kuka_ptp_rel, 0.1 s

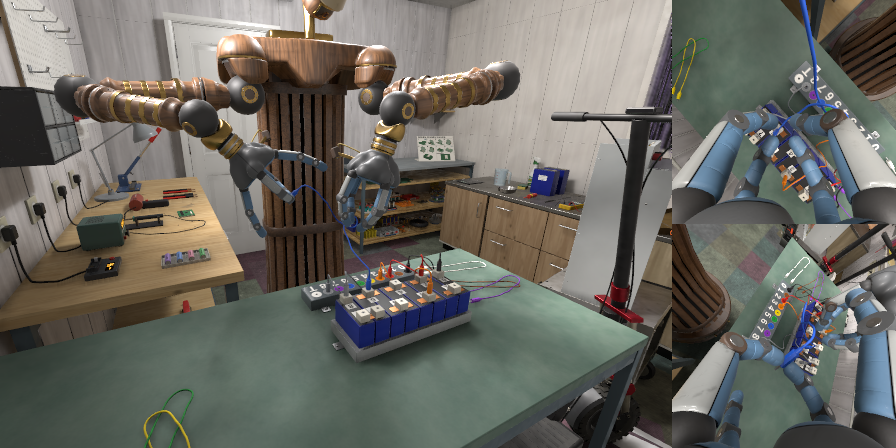R joints 82 89 -100 133 115 -49 40, 488 -185 310, 4 71 -70, 100 -5 1, 6, tips 0 -13 162, 115 0 177, 0 13 162, -116 0 177. L joints 32 96 -100 114 96 -60 87, 585 -44 266, -2 -33 -94, -99 -13 6, 30, tips 0 25 179, 25 0 178, 0 -24 179, -25 0 179. Torso joints 440. Base. Camera 1296 -360 529, -89 33 -33, 34 94 1

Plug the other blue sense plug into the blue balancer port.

R: PTP_REL {A1 0.01, A2 0.04, A3 0.11, A4 0.00, A5 0.10, A6 -0.05, A7 0.01}
R: GRIP(0.0)
L: PTP_REL {A1 1.89, A2 -1.11, A3 0.71, A4 2.07, A5 -0.41, A6 1.58, A7 -6.43}
L: GRIP(30.6)
SET_torso({t1 -0.9})
